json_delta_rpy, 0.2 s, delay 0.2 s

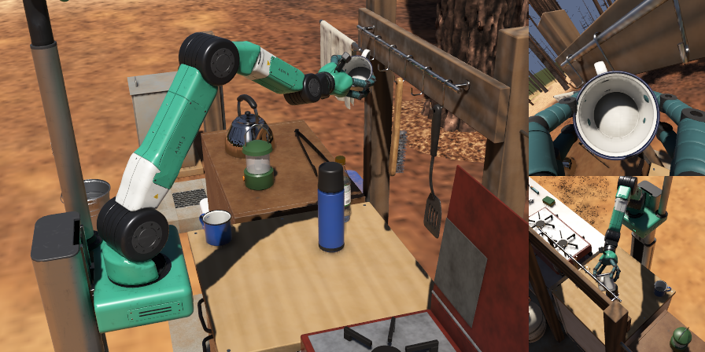R 704 385 505, 79 60 -13, 49 -74 -46, 70, tips 19 -45 146, 18 42 146, -18 43 147, -18 -44 146. Camera 89 -1239 1072, 18 88 -45, 97 -23 -5

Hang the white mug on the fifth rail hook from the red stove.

{"arm": {"position": {"x": 4.8, "y": 0.2, "z": -7.4}, "rotation": {"roll": 1.8, "pitch": -4.0, "yaw": 2.6}, "grip": 0.44}}
